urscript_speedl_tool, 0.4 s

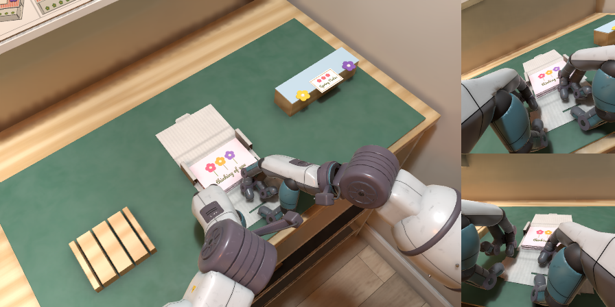R 32 764 358, -50 82 -28, -53 -4 84, 10, tips 20 36 135, 26 79 136, 8 54 93. L -23 748 314, 14 98 14, 59 4 -81, 9, tips 24 -37 133, 26 -79 135, 9 -54 92. Base. Camera 1579, -2 84 54, 100 2 0

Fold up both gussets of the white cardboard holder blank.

speedl(in_tool([0.000, 0.000, 0.000, 0.00, 0.00, 0.00]), a=5) # right
rq_move(228) # right
set_thumb([0.005, 0.002, -0.004]) # right
set_index([0.000, 0.000, 0.000]) # right
set_middle([0.000, 0.000, 0.000]) # right
speedl(in_tool([0.000, 0.000, 0.000, 0.00, 0.00, 0.00]), a=5) # left
rq_move(255) # left
set_thumb([-0.001, -0.005, 0.002]) # left
set_index([0.001, 0.003, 0.001]) # left
set_middle([0.000, 0.000, -0.004]) # left
set_base([0.000, 0.000, 0.000])
